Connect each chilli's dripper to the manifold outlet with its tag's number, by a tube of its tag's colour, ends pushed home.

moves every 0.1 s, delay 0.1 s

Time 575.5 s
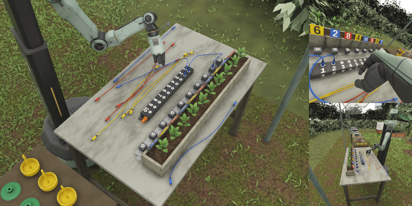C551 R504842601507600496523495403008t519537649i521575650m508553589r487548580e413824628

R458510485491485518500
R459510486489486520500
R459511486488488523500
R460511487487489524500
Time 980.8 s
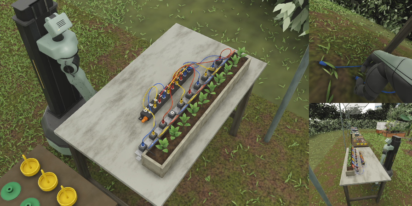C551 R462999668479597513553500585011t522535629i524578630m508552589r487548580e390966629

R501514500
R501512500
R500510500
R500505500
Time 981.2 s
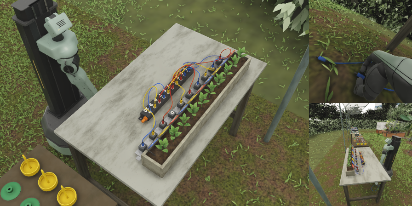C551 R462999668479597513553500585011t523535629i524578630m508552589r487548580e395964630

hold
hold
Rt500503500i500497500
Rt499505500i500495500
hold
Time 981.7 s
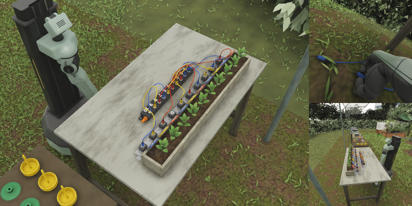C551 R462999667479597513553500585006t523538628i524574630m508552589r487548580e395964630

Ri500495500
Ri501495500
Rt500502500i501495500
Ri501495500
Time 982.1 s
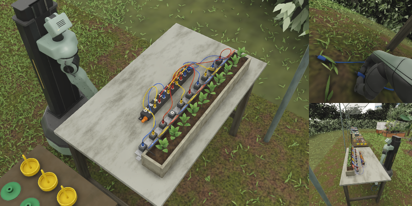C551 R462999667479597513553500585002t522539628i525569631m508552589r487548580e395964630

Rt500503500i500495500
Rt500502499i500498498m500500499r500500499
Rt501505498i501496497m500500496r500500496
Rt501508496i502494495
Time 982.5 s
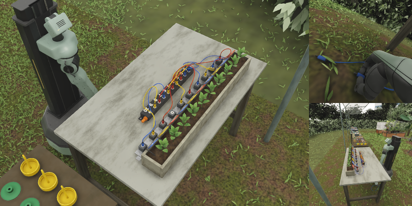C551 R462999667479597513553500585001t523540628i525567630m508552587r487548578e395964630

Ri501494497m500500496r500500496
Rt501507498m500500496r500500497
R500498500t500504499i500496499m500500496r500500497
R500495500t500503500i500497499m500500496r500500497
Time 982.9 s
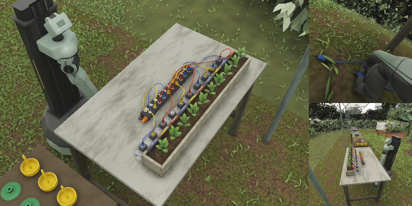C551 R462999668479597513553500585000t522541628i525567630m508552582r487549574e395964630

R500492500m500500496r500501497
R500489500m500500496r500501497
R500487500m500501497r500501497
R500484500
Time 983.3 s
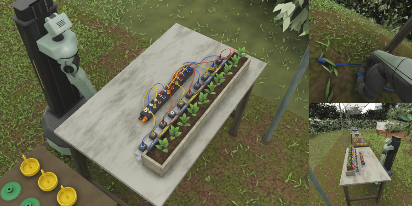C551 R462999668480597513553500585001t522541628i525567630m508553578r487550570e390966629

R500481500m500501499r500501498
R500484500t501504498i501496498r500502499
R499493500t501505498i501495498m500501499r500502499
Rt501504498i501496498r500501499
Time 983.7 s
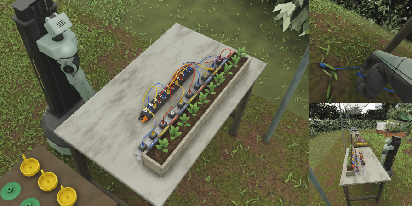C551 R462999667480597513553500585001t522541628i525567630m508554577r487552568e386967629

R500500500t500503499m500500499
hold
hold
Rm500500501
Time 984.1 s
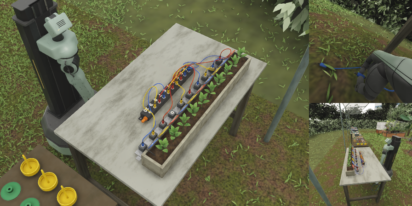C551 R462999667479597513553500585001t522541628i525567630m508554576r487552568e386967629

R500493500t501504498
R500480500m500501500
R500471501501504501500m500500499
R500466503502510504500
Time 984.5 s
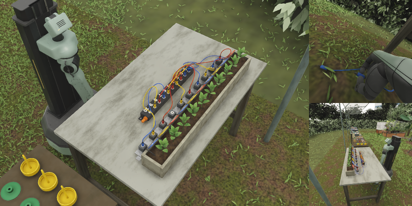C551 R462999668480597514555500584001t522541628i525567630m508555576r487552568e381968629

R500465507504514506500t501505498i501495497
R501466510505515506500t501507498i501494497
R501468514505516505500t501508497i501493496
R501470517505516505500i501492496
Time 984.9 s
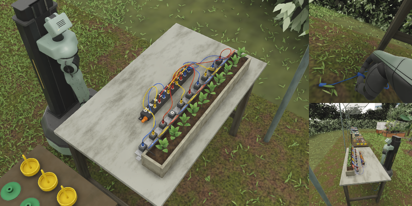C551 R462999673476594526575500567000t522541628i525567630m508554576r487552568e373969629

R501471519506516505500t501509496i501491496
R501472522506516504500
R501473523506516504500t502510495i502490495
R501474523507516504500t502510496
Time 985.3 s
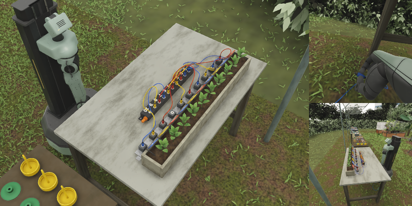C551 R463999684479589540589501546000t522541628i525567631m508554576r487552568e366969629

R501475523507516503500
R501475524507515502500
R501474524507515502500
R501474524507516502500
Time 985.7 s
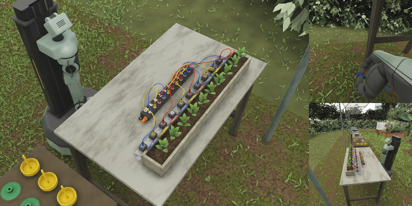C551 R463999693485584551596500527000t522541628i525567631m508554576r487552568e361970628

R501474523507516501500
R501476522507515501500
R500479520507513501500
R500482517506511500500
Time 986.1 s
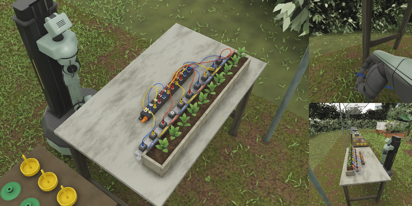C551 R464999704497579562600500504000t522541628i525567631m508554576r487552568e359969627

R501487512503507500500
R501494505502503500500
Rt502509496i502492496
Rt501505498i501495498
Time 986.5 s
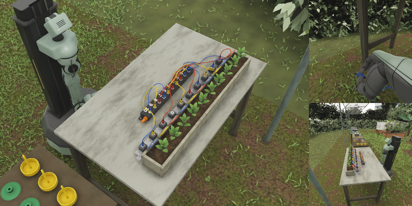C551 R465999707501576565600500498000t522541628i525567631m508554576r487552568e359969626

Rt501504498
hold
hold
hold
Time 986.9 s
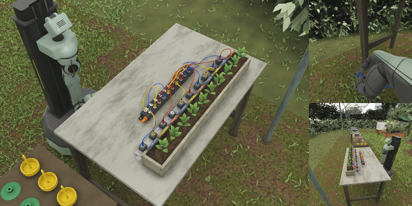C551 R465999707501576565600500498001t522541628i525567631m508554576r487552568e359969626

R500499500
R500497500
R500494500e500494500
R500490500e500489500
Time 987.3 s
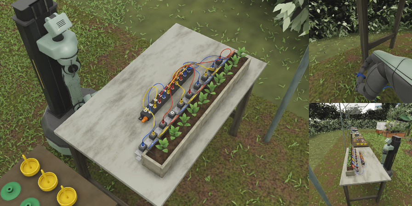C551 R465998707501576565600500498001t522541628i525567631m508554576r487552568e359969626

R500487500e500486500
R500485500e500484500
R500482500e500481500
R500479500e500480500
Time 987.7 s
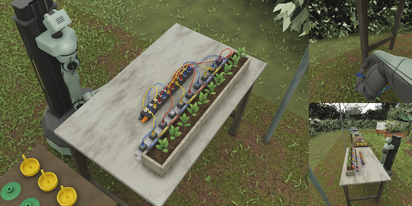C551 R465991707501576565600500498001t522541628i525567631m508554576r487552568e359961626

R500476500e501480500
R500474500e501480500
R500478500e500480500
R500481500499500500500e500480500
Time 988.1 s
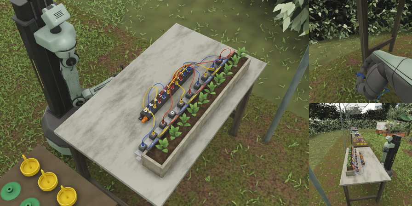C551 R465981707501576565600500498001t522541628i525567631m508554576r487552568e359952626

R500481500e500480500
R500480501e500480500
R500480500e500480500
R500479500e499480500
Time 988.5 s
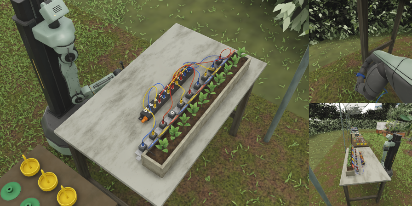C551 R465972707501577564600500498001t522541628i525567631m508554576r487552568e359943626

R500481500e499480500
R500480500e499480500
R499480500e499480500
R500481500e499480500
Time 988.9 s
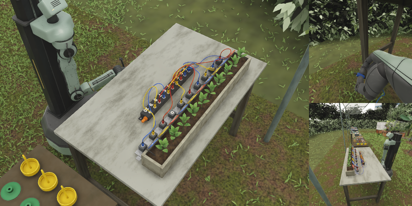C551 R465962707501577564600500498001t522541628i525567631m508554576r487552568e359934626

R500480500e500480500
R500480500e500480500
R500480500e500480500
R500481500e500480500
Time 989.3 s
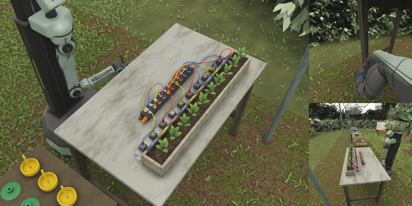C551 R465953707501577564600500498001t522541628i525567631m508554576r487552568e359925626

R500479500e500480500
R500479500e500480500
R500480500e500480500
R500481500e500480500
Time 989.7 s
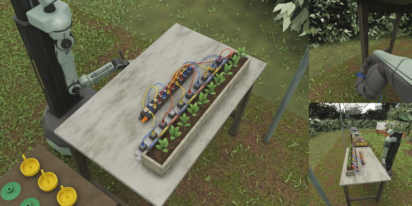C551 R465944707501577564600500498001t522541628i525567631m508554576r487552568e359916626

R500479500e500480500
R500480500e500480500
R500481500e500480500
R500480500e500480500
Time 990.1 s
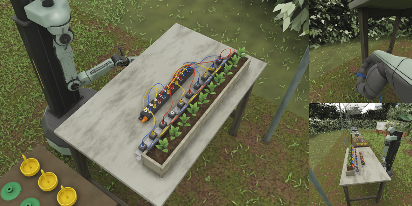C551 R465936707501577564600500498001t522541628i525567631m508554576r487552568e359907626

R500480500e499480500
R500480500e500480500
R500479500e500480500
R500479500e500480500
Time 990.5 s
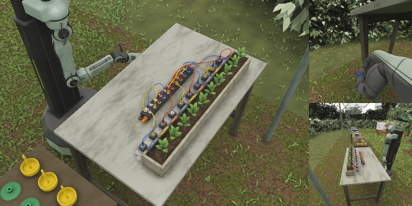C551 R465927707501577564600500498001t522541628i525567631m508554576r487552568e359899626

R500480500e500480500
R500481500e499480500
R500480500e499480500
R500481500e499480500
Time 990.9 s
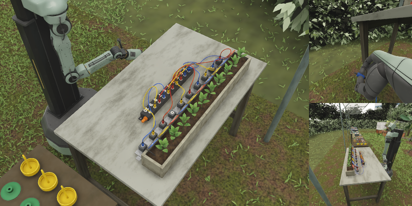C551 R465918707501577564600500498001t522541628i525567631m508554576r487552568e359890626

R500480500e500480500
R500479500e500480500
R500480500t502505499e500480500
R500480500e499480500
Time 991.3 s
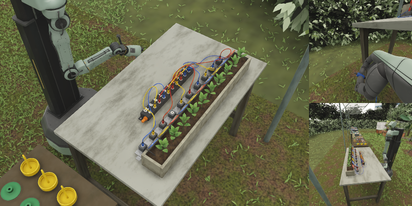C551 R465909707501577564600500498001t522541628i525567631m508554576r487552568e359881626

R500481500e499480500
R500483500e499480500
R500487500e499481499
R500490500e499486499
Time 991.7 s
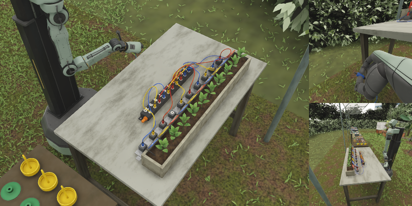C551 R465902707501577564600500498001t523541629i525567631m508554576r487552568e359872626

R500492500e499492500
hold
hold
hold
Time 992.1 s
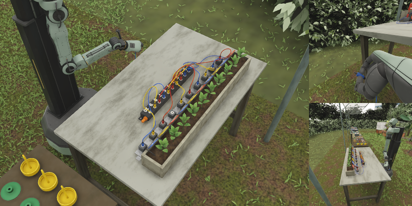C551 R465900707501577564600500498001t523540629i525567631m508554576r487552568e359870626

hold
hold
hold
hold
